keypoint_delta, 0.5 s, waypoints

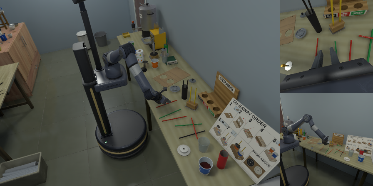R 107 1032 1140, 59 70 41, 58 0 -82, 24. Base. Camera 1938, -7 63 77, 99 11 0

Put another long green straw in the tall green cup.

R425568452516507473502507465 B500500500
